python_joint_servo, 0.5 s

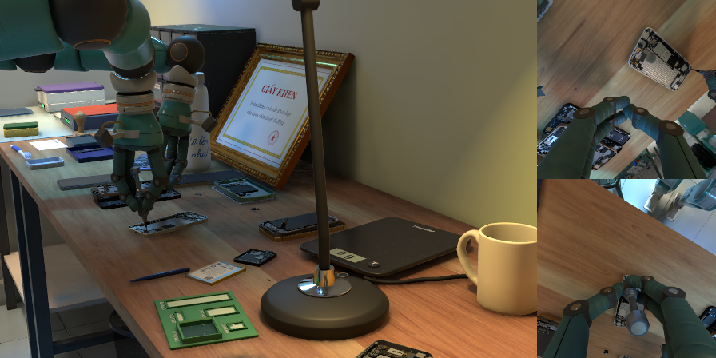R joints 116 58 -92 104 95 -74 -50, 500 -118 64, 1 0 -100, -51 86 0, 3, tips 0 -10 144, 12 8 146, -12 12 145. L joints 108 27 -70 47 -81 95 -95, 581 20 56, -28 -12 -95, -70 -65 29, 0, tips 0 4 144, 12 -4 146, -12 -5 146. Torso joints 382. Base. Camera 172 -1256 391, 43 87 -25, 90 -45 -2
right.servo_j([2.029, 1.007, -1.600, 1.816, 1.659, -1.293, -0.873])
right.gripper.move(0.003)
right.move_thumb(0.000, -0.010, 0.144)
right.move_index(0.012, 0.008, 0.146)
right.move_middle(-0.012, 0.012, 0.145)
left.servo_j([1.881, 0.468, -1.222, 0.815, -1.407, 1.656, -1.654])
left.gripper.move(0.000)
left.move_thumb(0.000, 0.004, 0.144)
left.move_index(0.012, -0.004, 0.146)
left.move_middle(-0.012, -0.005, 0.146)
torso.move(0.382)
base.move(0.000, 0.000, 0.000)

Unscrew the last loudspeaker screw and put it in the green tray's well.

right.servo_j([2.023, 1.007, -1.602, 1.818, 1.653, -1.288, -0.872])
right.gripper.move(0.000)
right.move_thumb(0.000, 0.003, 0.138)
right.move_index(0.012, 0.003, 0.144)
right.move_middle(-0.012, -0.004, 0.138)
left.servo_j([1.881, 0.467, -1.222, 0.813, -1.407, 1.656, -1.655])
left.move_thumb(0.000, 0.003, 0.144)
left.move_index(0.012, -0.003, 0.146)
left.move_middle(-0.012, -0.004, 0.145)
